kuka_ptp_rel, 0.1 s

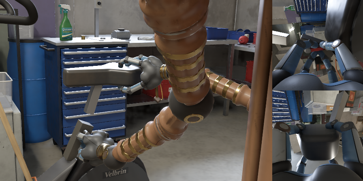R joints 49 32 -66 92 46 -24 -59, 913 -140 904, 87 47 -16, -22 65 73, 87, tips 0 -65 179, 59 -11 178, -8 41 174, -42 10 175. L joints -56 50 112 55 84 -32 -111, 896 38 636, 98 -1 -18, -13 -68 -72, 18, tips 0 23 179, 17 6 175, -4 -15 174, -16 -3 174. Torso joints 280. Camera -328 479 1163, 86 -46 -23, -47 -88 3

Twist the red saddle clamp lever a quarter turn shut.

R: PTP_REL {A1 -0.06, A2 0.04, A3 -0.11, A4 -0.32, A5 0.16, A6 0.28, A7 -0.14}
R: GRIP(73.0)
R: SET_thumb({thumb_x 0.0, thumb_y -13.8, thumb_z 3.4})
R: SET_index({index_x 18.6, index_y -4.0, index_z 6.0})
R: SET_middle({middle_x -1.7, middle_y 11.1, middle_z 4.5})
R: SET_ring({ring_x -11.6, ring_y 3.2, ring_z 5.0})
L: PTP_REL {A1 0.11, A2 0.11, A3 0.12, A4 -0.38, A5 0.29, A6 -0.02, A7 -0.63}
L: GRIP(8.8)
L: SET_thumb({thumb_x 0.0, thumb_y 9.3, thumb_z 4.6})
L: SET_index({index_x 9.0, index_y 1.8, index_z 5.5})
L: SET_middle({middle_x -1.5, middle_y -8.4, middle_z 5.0})
L: SET_ring({ring_x -8.5, ring_y -0.9, ring_z 5.0})
